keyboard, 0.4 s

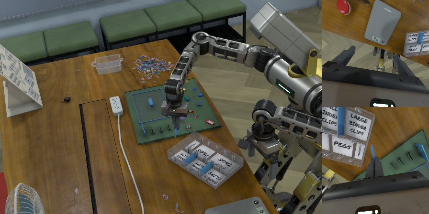R -49 1138 1462, -1 100 1, -97 -1 26, 2. L 226 957 995, 0 100 0, -37 0 93, 110. Base. Camera 1238, -6 57 82, 99 10 0

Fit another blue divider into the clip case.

R> d73 s56 e17 x2
